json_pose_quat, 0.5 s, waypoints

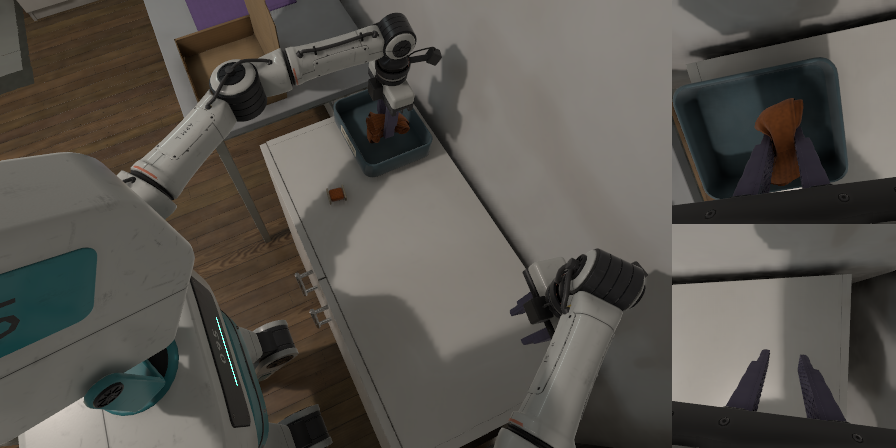R 611 -135 117, 0 0 -100, -20 -98 0, 40. L 607 392 66, -1 1 -100, -5 -100 -1, 26. Base. Camera 280 -148 855, 13 41 -90, 91 -40 -5
{"right": {"position": [0.611, -0.135, 0.117], "rotation": [0.001, 0.995, -0.103, 0.001], "gripper": 0.040}, "left": {"position": [0.607, 0.392, 0.066], "rotation": [0.004, -1.000, 0.026, 0.003], "gripper": 0.026}, "base": [0.000, 0.000, 0.000]}

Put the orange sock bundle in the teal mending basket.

{"left": {"position": [0.608, 0.393, 0.022], "rotation": [0.001, -1.000, 0.025, 0.001], "gripper": 0.066}}
